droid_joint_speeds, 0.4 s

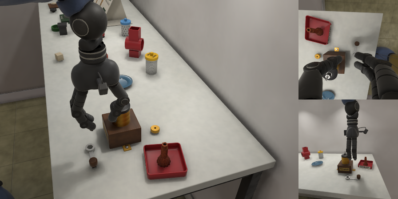R joints -16 124 18 116 -72 28 -35, 601 -533 142, 2 0 -100, -97 24 -2, 35, tips 0 -29 176, 15 29 177, -15 29 178. Torso joints 494. Base. Camera 408 -1071 618, 43 68 -59, 85 -53 2

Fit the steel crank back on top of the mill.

[0.17, -0.06, -0.45, 0.18, 0.25, -0.18, 0.01, 0.88, 0.000, 0.015, -0.004, 0.000, -0.013, -0.003, 0.000, -0.013, -0.003, 0.001, 0.000, 0.000, 0.002]
